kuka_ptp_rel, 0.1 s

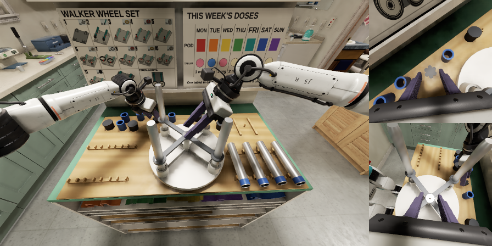R joints 92 40 -88 99 -69 64 -35, 470 -33 157, 0 56 -83, 100 1 0, 46. L joints 83 27 -89 68 -100 61 12, 663 124 48, 36 -22 -91, -51 -86 0, 58. Torso joints 384. Base. Head -3 44. Camera 152 -4 497, 72 -3 -69, -5 -100 0

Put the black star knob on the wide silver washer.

R: PTP_REL {A1 0.07, A2 0.07, A3 0.07, A4 -0.02, A5 0.10, A6 0.14, A7 -0.05}
L: PTP_REL {A1 -0.53, A2 -0.83, A3 -0.01, A4 -1.53, A5 0.14, A6 -0.44, A7 -0.79}
